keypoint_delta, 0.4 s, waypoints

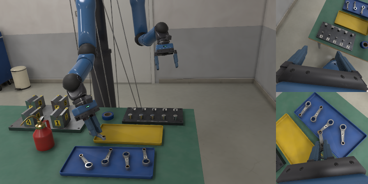R -201 512 800, 38 87 -32, -66 1 -75, 15. L 139 382 1219, 8 83 -55, -100 5 -7, 94. Base. Camera 597, -2 40 92, 100 6 0

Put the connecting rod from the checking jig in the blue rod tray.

R490536453479501476495501502 L500500500 B500500500
